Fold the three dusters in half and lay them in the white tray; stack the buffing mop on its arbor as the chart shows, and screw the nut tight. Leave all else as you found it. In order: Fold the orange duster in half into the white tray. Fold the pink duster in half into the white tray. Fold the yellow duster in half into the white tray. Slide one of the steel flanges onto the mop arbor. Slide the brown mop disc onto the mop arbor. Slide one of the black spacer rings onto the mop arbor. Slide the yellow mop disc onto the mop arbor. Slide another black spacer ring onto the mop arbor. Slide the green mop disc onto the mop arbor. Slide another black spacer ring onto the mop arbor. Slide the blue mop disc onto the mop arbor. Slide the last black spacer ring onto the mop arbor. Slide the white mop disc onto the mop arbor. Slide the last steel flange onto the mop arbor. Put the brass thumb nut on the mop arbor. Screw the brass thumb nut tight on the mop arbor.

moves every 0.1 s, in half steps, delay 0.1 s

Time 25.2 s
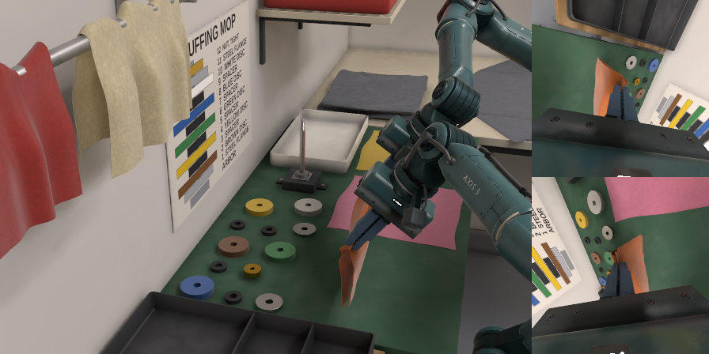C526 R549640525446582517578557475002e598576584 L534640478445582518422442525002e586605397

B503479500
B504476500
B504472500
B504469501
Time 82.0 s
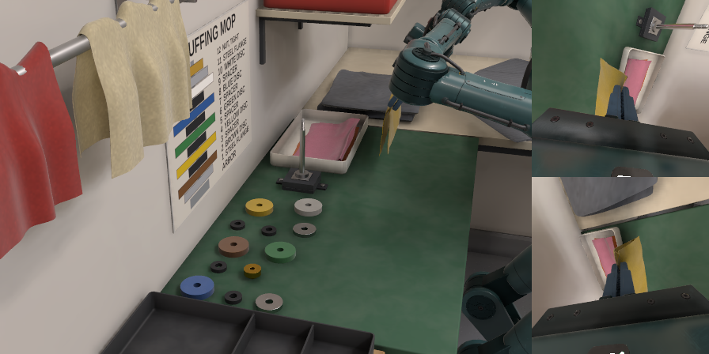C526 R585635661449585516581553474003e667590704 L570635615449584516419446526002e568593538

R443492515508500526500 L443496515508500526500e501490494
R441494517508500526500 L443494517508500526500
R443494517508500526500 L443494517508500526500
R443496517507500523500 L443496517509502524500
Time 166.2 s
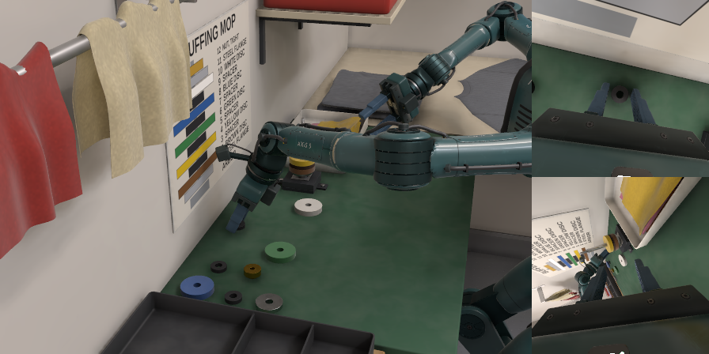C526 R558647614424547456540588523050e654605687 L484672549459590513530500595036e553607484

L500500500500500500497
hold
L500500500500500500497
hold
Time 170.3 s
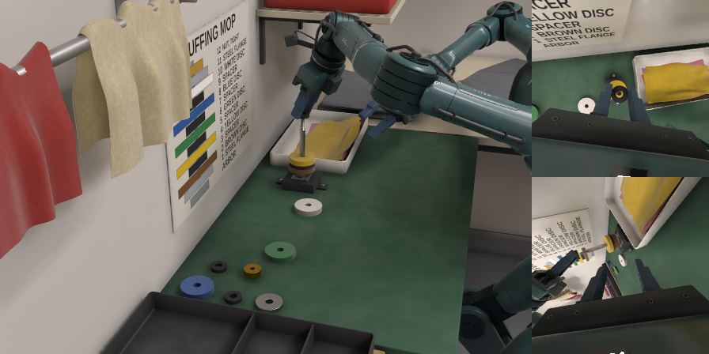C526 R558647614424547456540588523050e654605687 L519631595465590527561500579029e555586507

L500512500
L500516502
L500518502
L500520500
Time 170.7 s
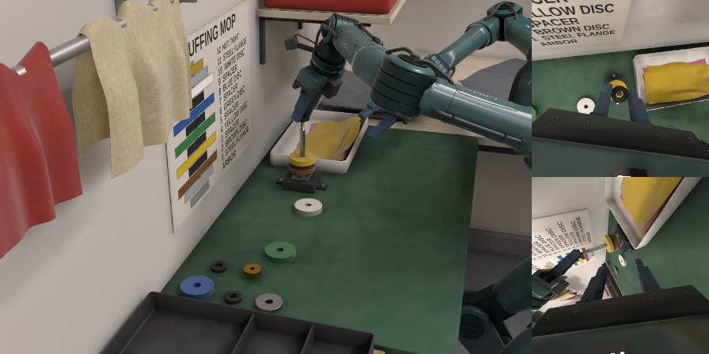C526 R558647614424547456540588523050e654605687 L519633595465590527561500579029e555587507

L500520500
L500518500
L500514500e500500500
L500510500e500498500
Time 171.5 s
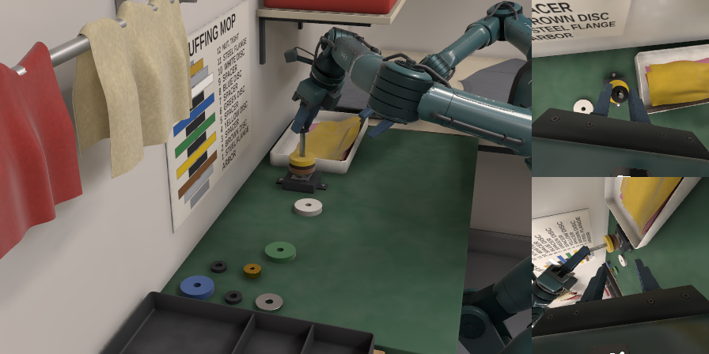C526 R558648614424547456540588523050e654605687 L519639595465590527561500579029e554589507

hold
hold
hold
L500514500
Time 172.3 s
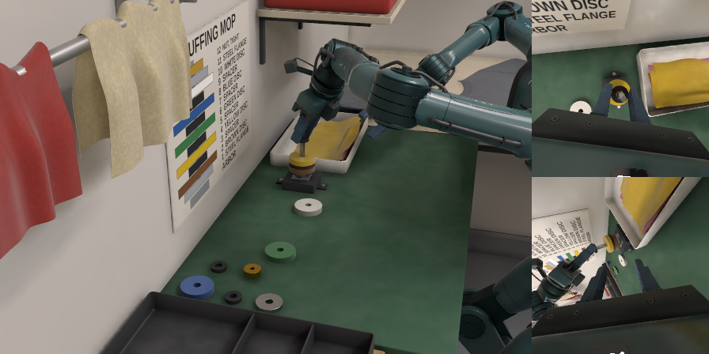C526 R558647614424547456540588523050e654605687 L519646595465590527561500579029e553591507

L502526500
L502524500
L500520500
L500516500
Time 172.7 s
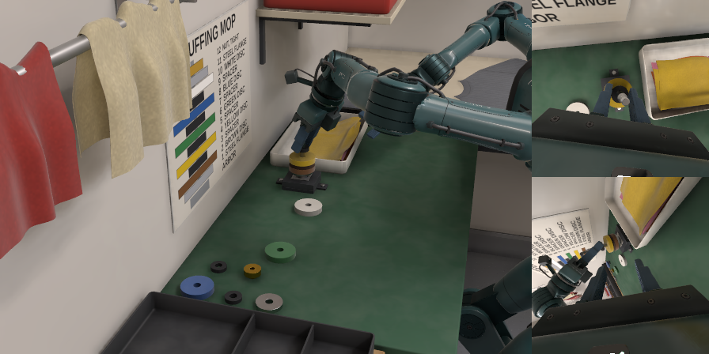C526 R558647614424547456540588523050e654605687 L519651595465590527561500579029e553594507

L500512500e500502500
L500510500e502496502
L500508500
L500506500
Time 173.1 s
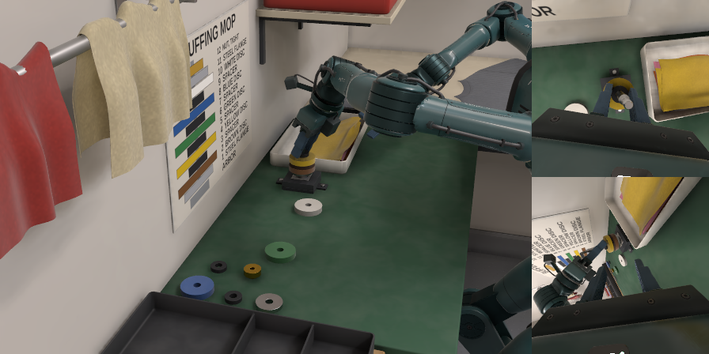C526 R558647614424547456540588523050e654605687 L519654595465590527561500579029e553595507

hold
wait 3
L500502500500500500517
hold
hold
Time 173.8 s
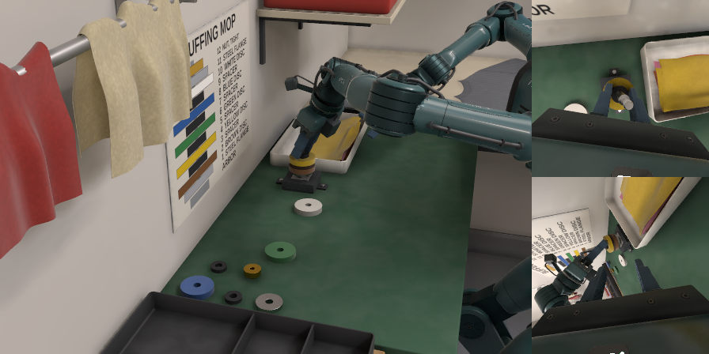C526 R558647614424547456540588523050e654606687 L519654595465590527561500579032e553595507

hold
hold
hold
L505490497
L511478492
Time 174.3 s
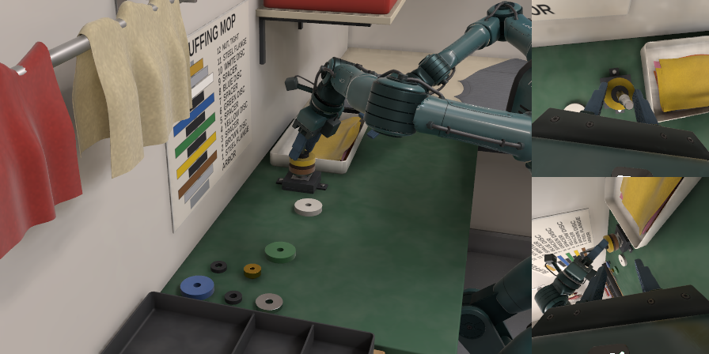C526 R558647614424547456540588523050e654606687 L519654595465590527561500579046e553595507

L525470484
L538468476
L539472470
L531480466500500500509
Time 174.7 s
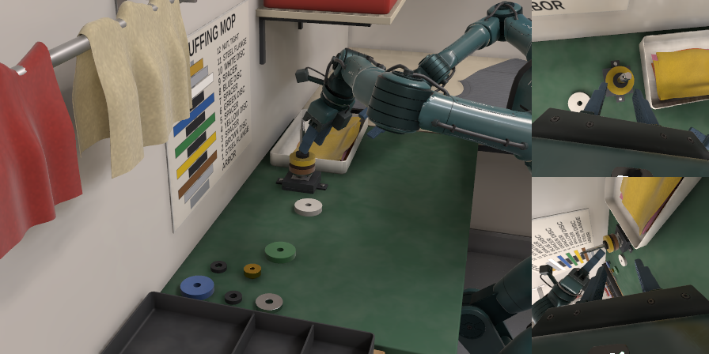C526 R558647614424547455540588523050e654606687 L525648591465590527561500579046e553592503

L512492461500496498500
L491502456498492498513
L478510446498490500500
L473514437500490500510e506502448
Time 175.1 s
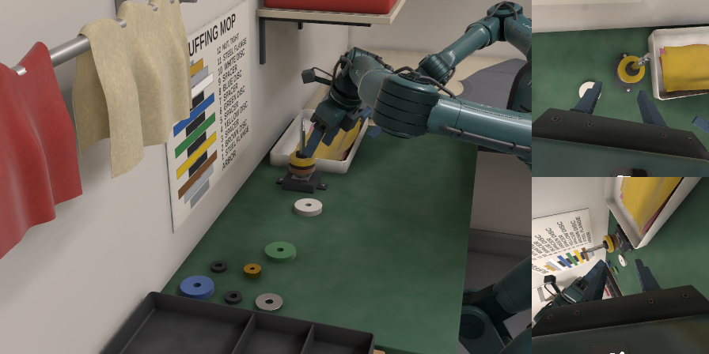C526 R558647614424547455540588523050e654606687 L526647582464590525558500582064e554590495

L474514433500490500500
L474514435500490500500
L475516437500490500500
L477516438500492500500
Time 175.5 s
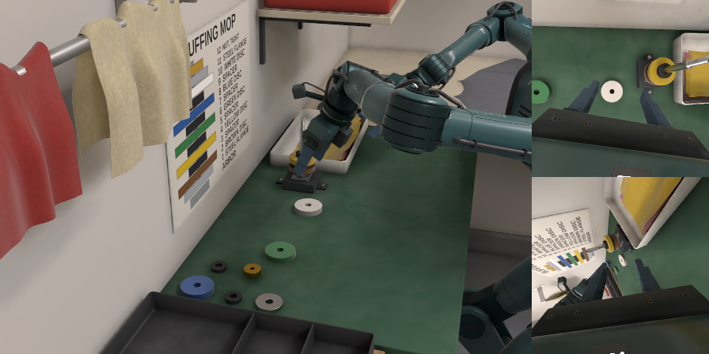C526 R558647614424547455540588523050e654605687 L521650568462590523551500586074e556591483

L478518436500492498500
L478520436500492498500
L476520434498492500500e517508454
L476520432498492500500e519508454
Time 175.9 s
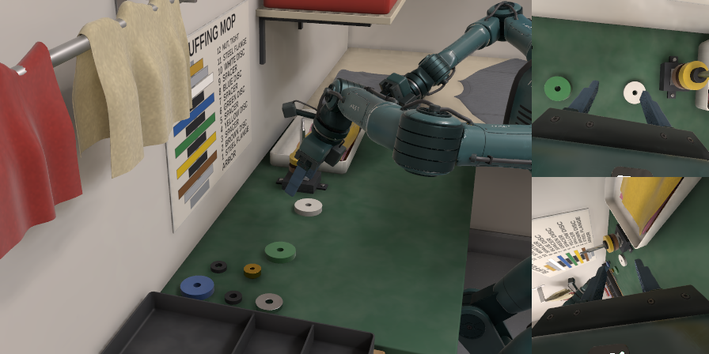C526 R558647614424547456540588523050e654606687 L516654554461590521546499589074e558595472

L476520432500492500500e522512451
L478524434500492500500
L479522438500492500500
L479522440500492500500
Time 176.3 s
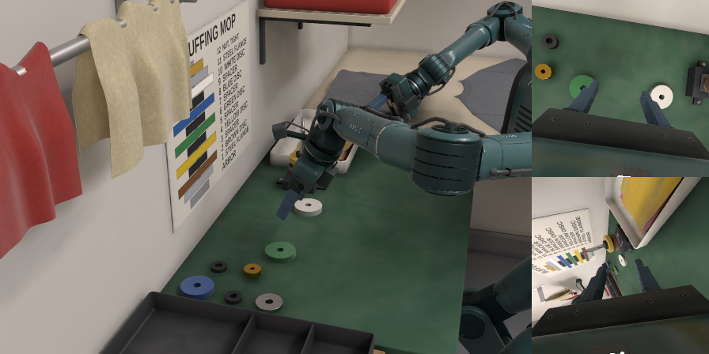C526 R558647614424547456540588523050e654605687 L511658539460590518541500591074e563597462

L480520446500492500500
L483516451500492500500
L486514459500492500500
L489512466500492502500
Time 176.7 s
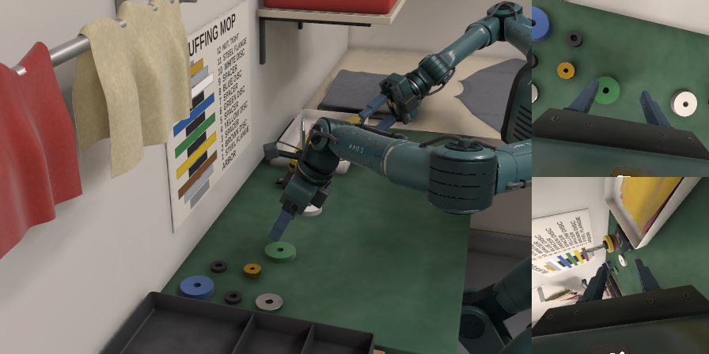C526 R558647614424547456540588523050e654606687 L507662527459590516535499594074e567601455

L491508476500492502500
L494504485500494500500
hold
L498502498
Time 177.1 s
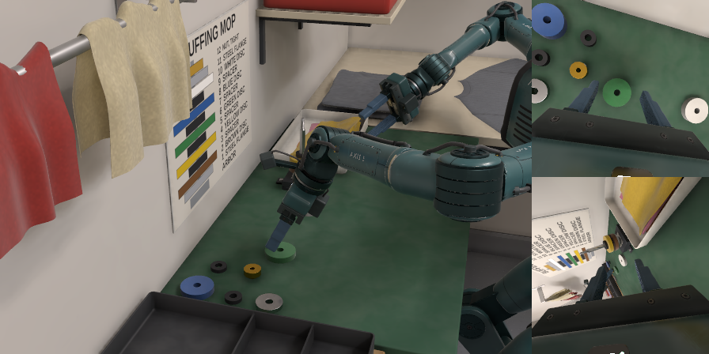C526 R558647614424547456540588523050e654606687 L505664523458590514531500595074e568602453

hold
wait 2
L500510500500500500497
L500522500500500500496
L500524498e497498504
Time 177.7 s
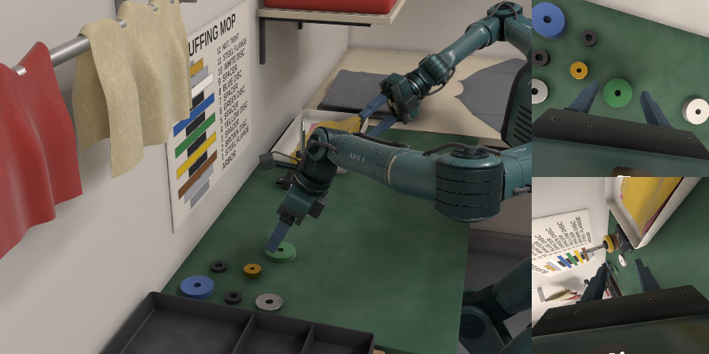C526 R558647614424547456540588523050e654606687 L505665523458590514531500595071e568603453

L500522498e497498504
L498518500e498504502
L500516498500498500497
L500512498
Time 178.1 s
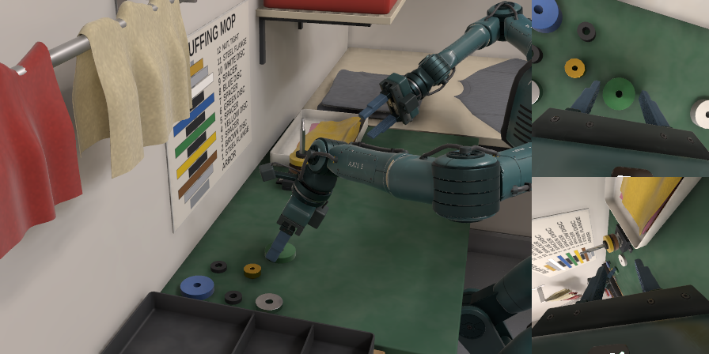C526 R558647614424547456540588523050e654605687 L505670522458590514531500595070e568603453

L500510500500500500497
hold
hold
L500500500500500500497
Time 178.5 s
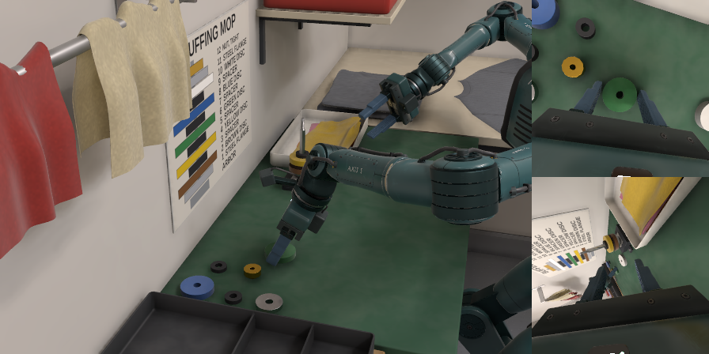C526 R558648614424547456540588523050e654605687 L505672522458590513530500595064e567604454

hold
L500500500500500500497
hold
L500500500500500500497
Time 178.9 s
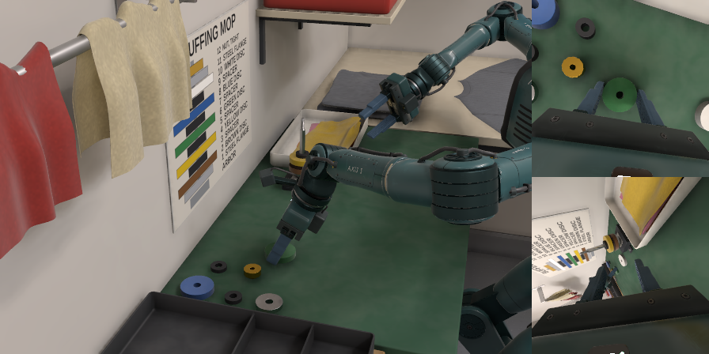C526 R558647614424547456540588523050e654605687 L505672522458590513530500595058e567604454

hold
hold
hold
L500500500500500500497
L500500500500500500496
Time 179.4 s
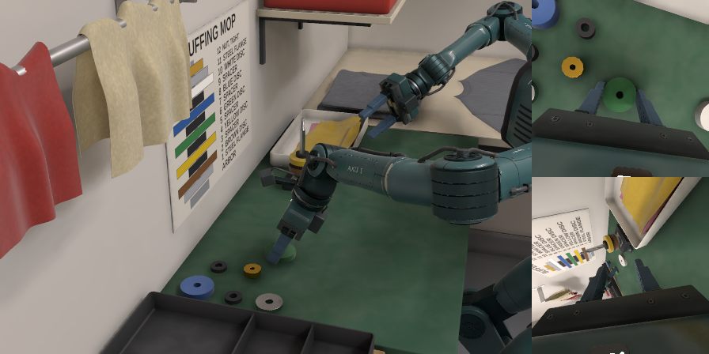C526 R558647614424547456540588523050e654605687 L505672522458590513530500595055e567604454

L500500500500500500509
L500500500500500500497
L500500500500500500496
L500500500500500500509
hold
L500500500500500500497
L500500500500500500509
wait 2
L500486500
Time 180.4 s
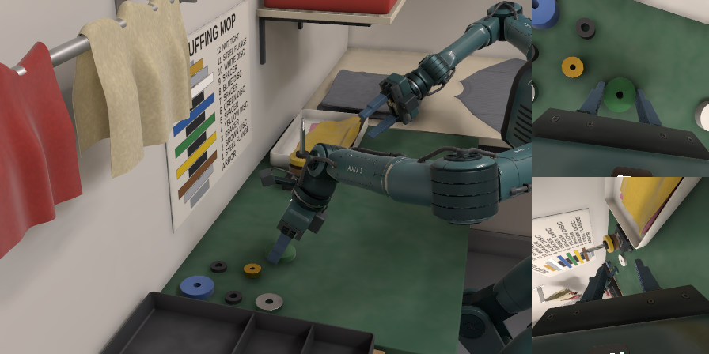C526 R558647614424547456540588523050e654605687 L505672522458590513530500595053e567604454

L500472500
L500464500
L500466500
L503464507500504500500
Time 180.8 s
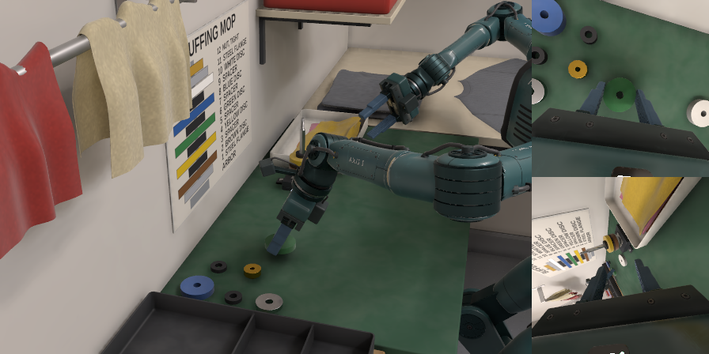C526 R558647614424547456540588523050e654605687 L505666522458590513530500595053e568603453

L504460515500508500500
L506458525500510500500
L509458534500510500500
L511456544500510500500
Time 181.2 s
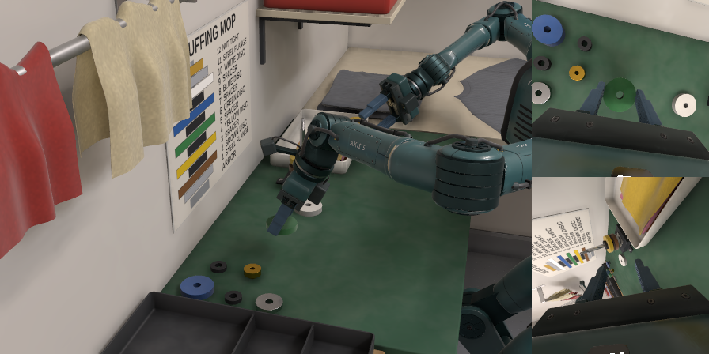C526 R558647614424547456540588523050e654605687 L506657526459590516535500593053e568600453

L514456551500510500500
L515456559500510500500e482472536
L517458563500510500500e481470542
L516456567500510500500e481472544
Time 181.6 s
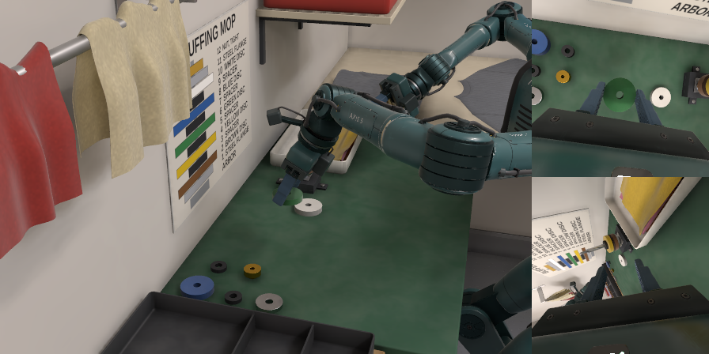C526 R558647614424547456540588523050e654605687 L509648538460590519542500591053e565595459

L518458568500510500500e481476546
L518460569500510500500e482476550
L518464569500510500500e484478552
L514468567500510500500e486480550
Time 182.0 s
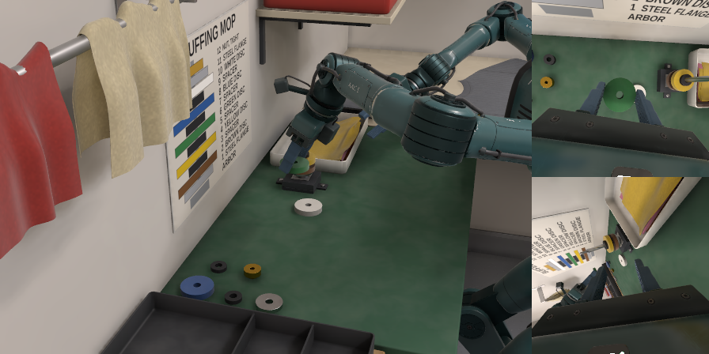C526 R558648614424547456540588523050e654605687 L513639553462590521549500587053e561590469

L514470565500510500500
L510472564500510500500
L508474568500508500500
L505478570502508500500
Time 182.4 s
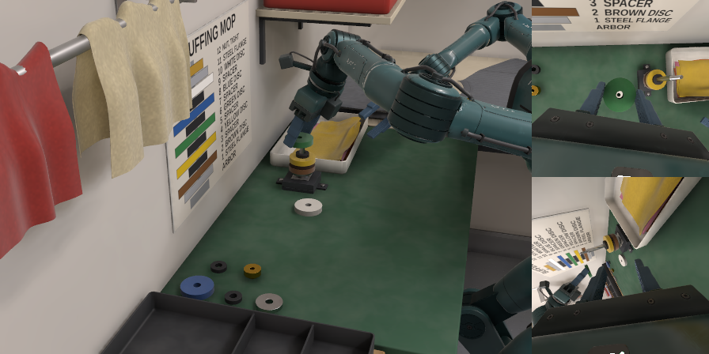C526 R558647614424547456540588523050e654605687 L516632568464590524555500583053e558586481

L503480571502508500500e492488564
L502484569500508500500e496486564
L504488565500506502500
L507496558
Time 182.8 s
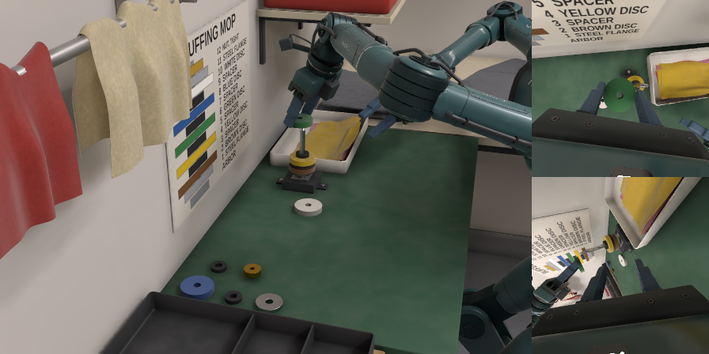C526 R558647614424547456540588523050e654605687 L516629583465590526560500580053e556583494

L508500552
L508504542
L507506531
L505508519
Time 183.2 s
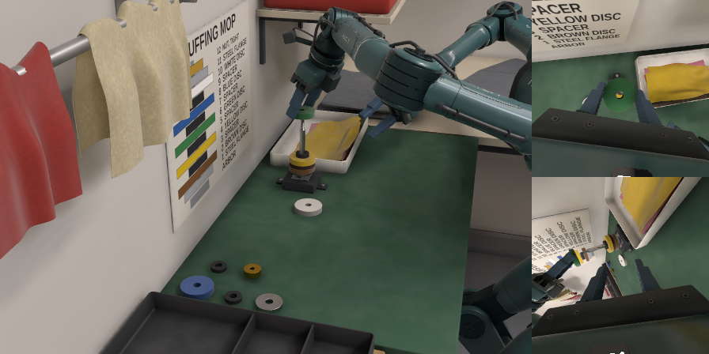C526 R558648614424547456540588523050e654605687 L518629593465590526561500580053e556583505

L503510509500502500500
L500508502
hold
hold
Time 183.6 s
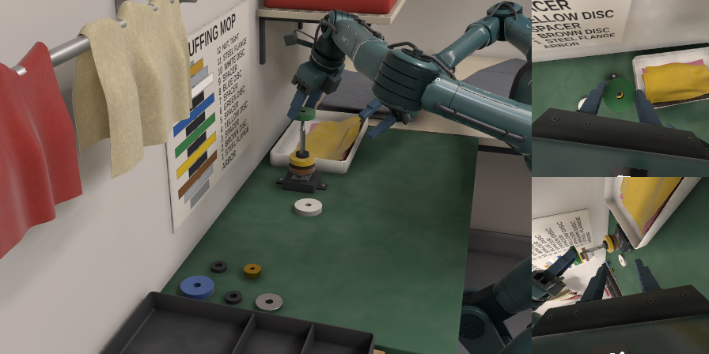C526 R558647614424547456540588523050e654605687 L519630595465590527561500579053e556584507

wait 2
L500502500
L502506500
L502512500
L500516500
L500518500
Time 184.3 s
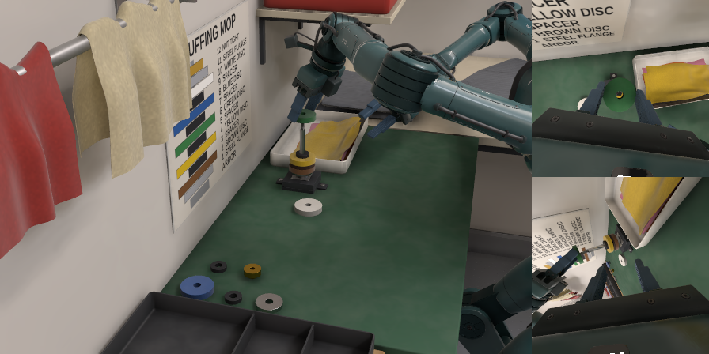C526 R558647614424547456540588523050e654605687 L519632595465590527561500579053e556585507

L500520500
L500520500e500502500
L500518500
L502514500
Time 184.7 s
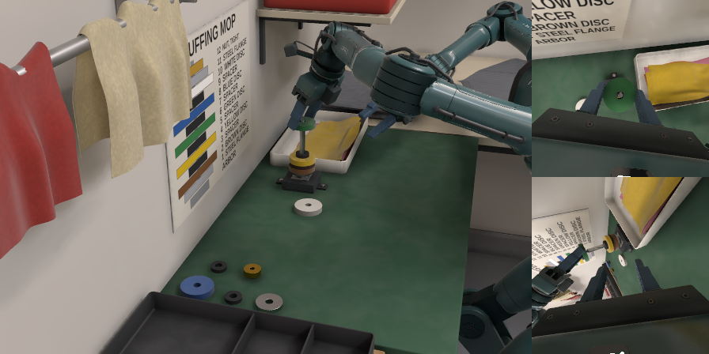C526 R558648614424547456540588523050e654606687 L519636595465590527561500579053e555586507

L500512500
L500508500
L500508500
L500510500
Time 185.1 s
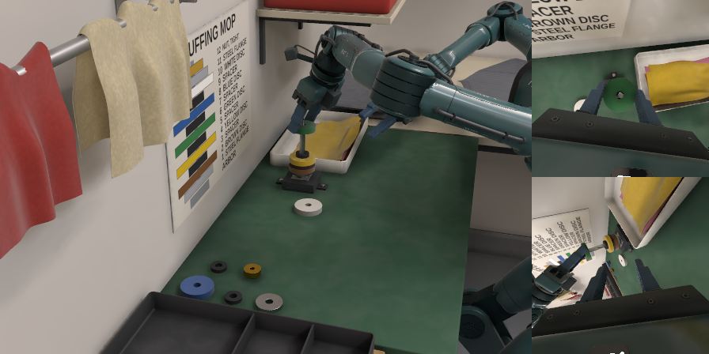C526 R558647614424547456540588523050e654606687 L519638595465590527561500579053e555587507

hold
L500500500
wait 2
L500516500
L500530500
